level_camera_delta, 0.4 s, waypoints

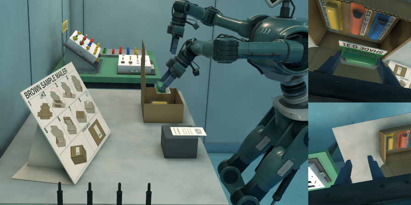R 105 364 2007, -14 99 -1, 11 1 -99, 40. L 52 464 1736, -61 79 -4, 7 1 -100, 84. Base. Camera 1398, 1 30 95, 100 -4 0

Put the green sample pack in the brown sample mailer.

R500500500 L499517499500500500498 B500500500
